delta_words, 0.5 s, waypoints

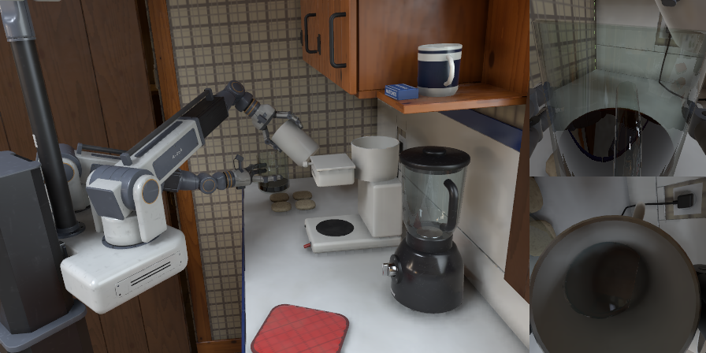R 57 405 1518, 75 66 0, 66 -74 -9, 92, tips 0 -58 146, 12 50 147, -12 53 147. L -19 543 1543, 90 6 43, 43 0 -90, 107, tips 0 63 146, 12 -61 147, -12 -61 147. Camera 686, -2 34 94, 100 7 0

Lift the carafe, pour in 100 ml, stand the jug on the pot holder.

R left 20 up 8 away 10 tipnear 11 tipright 18 close 15t500530499i500477498m500475498 L up 1 near 1 tipaway 0 close 15t500469501i500525501m500525501
